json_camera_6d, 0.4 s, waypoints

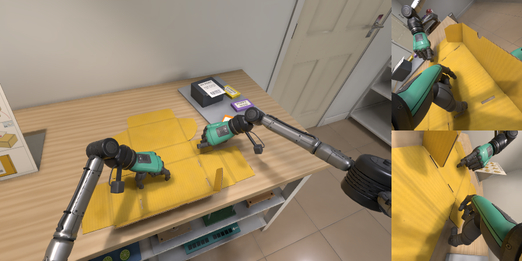R 52 58 792, -26 35 90, -92 20 -34, 29, tips 16 16 107, 16 77 107, 6 44 74, -10 40 66, -21 39 59. L -136 168 663, -4 69 72, -93 23 -27, 46, tips 15 -6 125, 15 -89 125, 6 -44 73, -10 -40 65, -22 -40 59. Base. Camera 614, 3 -70 -72
{"right": {"position": [0.052, 0.058, 0.792], "rotation": [0.299, 0.914, -0.273, -0.919, 0.198, -0.342], "gripper": 0.029, "thumb": [0.016, 0.016, 0.107], "index": [0.016, 0.077, 0.107], "middle": [0.006, 0.044, 0.074], "ring": [-0.010, 0.040, 0.066], "little": [-0.021, 0.039, 0.059]}, "left": {"position": [-0.136, 0.168, 0.663], "rotation": [0.354, 0.686, -0.636, -0.934, 0.229, -0.273], "gripper": 0.046, "thumb": [0.015, -0.006, 0.125], "index": [0.015, -0.089, 0.125], "middle": [0.006, -0.044, 0.073], "ring": [-0.010, -0.040, 0.065], "little": [-0.022, -0.040, 0.059]}, "base": [0.000, 0.000, 0.000]}

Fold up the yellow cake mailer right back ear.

{"right": {"position": [0.045, 0.067, 0.800], "rotation": [0.297, 0.916, -0.270, -0.919, 0.197, -0.341], "gripper": 0.029, "thumb": [0.016, 0.016, 0.107], "index": [0.016, 0.078, 0.107], "middle": [0.006, 0.044, 0.074], "ring": [-0.010, 0.041, 0.066], "little": [-0.021, 0.039, 0.059]}, "left": {"position": [-0.139, 0.179, 0.672], "rotation": [0.356, 0.679, -0.643, -0.932, 0.210, -0.295], "gripper": 0.048, "thumb": [0.015, -0.005, 0.125], "index": [0.015, -0.089, 0.126], "middle": [0.006, -0.044, 0.073], "ring": [-0.010, -0.040, 0.065], "little": [-0.021, -0.040, 0.059]}, "base": [0.000, 0.000, 0.000]}
